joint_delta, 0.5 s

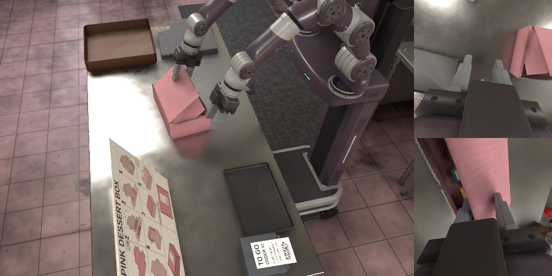R joints -15 47 6 72 0 35 -82, 624 -42 149, 33 9 -94, 94 9 34, 40. L joints 7 22 18 89 3 26 -5, 570 249 199, 41 3 -91, 8 -100 0, 40. Torso joints 764. Base. Camera 791 1061 1086, -16 -63 -76, -97 23 1

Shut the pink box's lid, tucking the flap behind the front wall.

R498497529535507451501522 L500502499498497501503500 B500500500
